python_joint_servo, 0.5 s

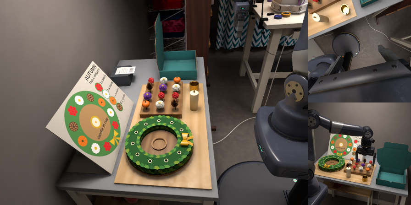R joints 64 17 82 0 80 -64, 237 -366 317, 0 0 -100, 0 -100 0, 110. Torso joints 517. Base. Camera 403 584 695, 21 -74 -64, -98 -17 -12
arm.servo_j([1.121, 0.305, 1.439, 0.000, 1.398, -1.121])
arm.gripper.move(0.110)
torso.move(0.517)
base.move(0.000, 0.000, 0.000)

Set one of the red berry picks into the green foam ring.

arm.servo_j([1.121, 0.303, 1.440, 0.000, 1.398, -1.121])
base.move(0.035, -0.046, 0.000)
